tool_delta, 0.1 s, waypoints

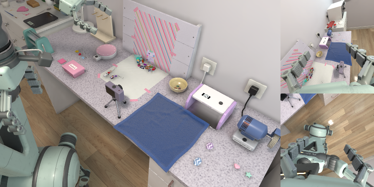R -271 404 332, 0 100 0, 4 0 -100, 116. L -134 379 741, 86 43 -26, -33 10 -94, 116. Camera 834, 0 72 70, 100 0 0

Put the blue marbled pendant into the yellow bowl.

R500500500500500500500 L504516493497511503500
